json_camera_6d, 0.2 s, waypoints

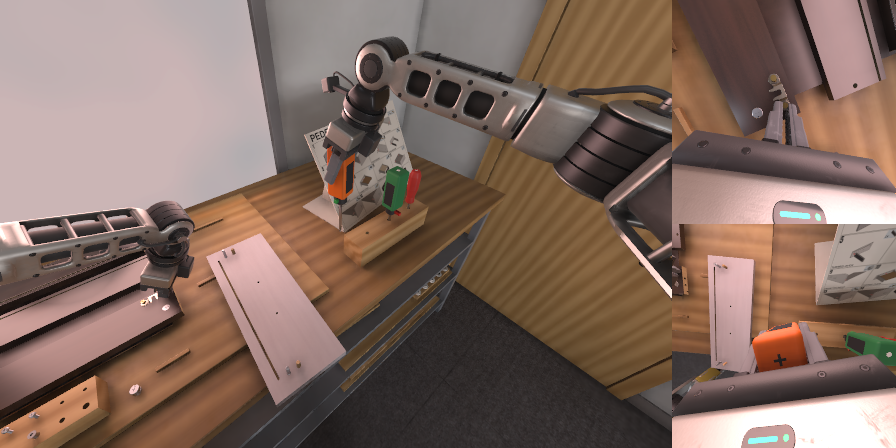R 4 -106 523, -29 57 77, 57 -55 62, 42. L -376 144 567, -42 70 58, -8 -66 75, 6. Base. Camera 540, 0 -75 -66
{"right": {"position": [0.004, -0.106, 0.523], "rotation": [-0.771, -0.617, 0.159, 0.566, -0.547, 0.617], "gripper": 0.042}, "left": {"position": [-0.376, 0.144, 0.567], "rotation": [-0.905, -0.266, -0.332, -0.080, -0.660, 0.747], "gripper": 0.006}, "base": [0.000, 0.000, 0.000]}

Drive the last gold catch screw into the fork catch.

{"right": {"position": [0.004, -0.107, 0.522], "rotation": [-0.771, -0.617, 0.159, 0.566, -0.548, 0.616], "gripper": 0.032}, "left": {"position": [-0.376, 0.146, 0.566], "rotation": [-0.907, -0.340, -0.249, 0.042, -0.661, 0.749], "gripper": 0.000}, "base": [0.000, 0.000, 0.000]}
